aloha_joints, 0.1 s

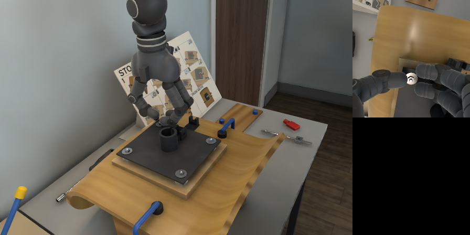R joints 3 131 -22 116 -56 29 -21, 484 -701 235, -1 0 -100, -73 69 1, 11, tips 0 -17 158, 15 16 160, -15 16 160. Torso joints 600. Base. Camera 601 -107 625, -21 -81 -54, -95 29 -7
[0.050, 2.280, -0.388, 2.023, -0.976, 0.498, -0.368, 0.07, 0.000, -0.017, 0.158, 0.015, 0.016, 0.160, -0.015, 0.016, 0.160, 0.600, 0.000, 0.000, 0.000]

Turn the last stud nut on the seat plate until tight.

[0.032, 2.303, -0.413, 2.028, -0.917, 0.496, -0.642, 0.07, 0.000, -0.017, 0.158, 0.015, 0.015, 0.159, -0.015, 0.016, 0.160, 0.600, 0.000, 0.000, 0.000]
